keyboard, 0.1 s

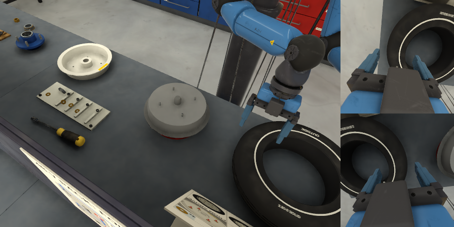R 265 491 354, -13 97 -21, -85 0 53, 94. L 499 490 208, -13 97 -21, -85 0 53, 94. Base. Camera 638, 2 77 64, 100 -3 0

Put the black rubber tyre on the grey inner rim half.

R> f7 L> a2 f6 s1
